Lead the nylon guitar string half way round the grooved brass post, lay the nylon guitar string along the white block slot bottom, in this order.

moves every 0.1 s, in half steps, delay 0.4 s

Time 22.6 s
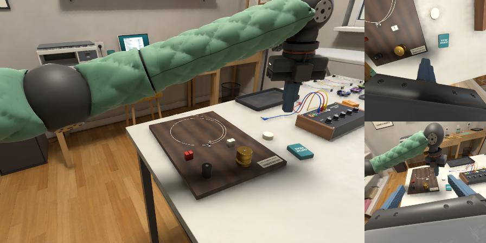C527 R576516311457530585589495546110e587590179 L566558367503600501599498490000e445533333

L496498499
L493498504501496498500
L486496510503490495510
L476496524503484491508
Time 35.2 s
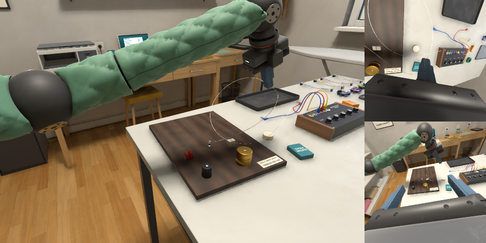C527 R575516311457530585589495546110e587590179 L565552396531591526588462529000e432537340

L491512438486528523500
L490514438486528523500
L489512445488526522500
L491512449487524521500
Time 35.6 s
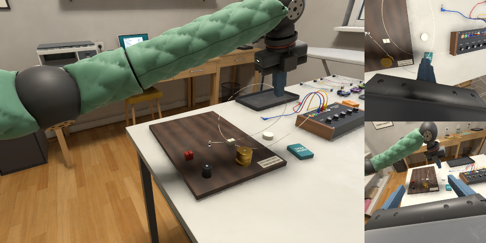C527 R575516311457530585589495546110e587590179 L567554383521597515597477512000e438534337

L492508461490516516500
L492504475495510510500
L494500487
hold
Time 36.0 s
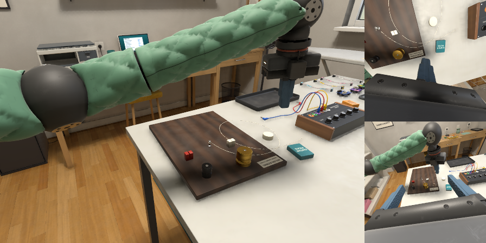C527 R575516311457530585589495546110e587590179 L565558371507600504600494494000e443533334

hold
hold
L498504507502502499500
L497514518506502498510
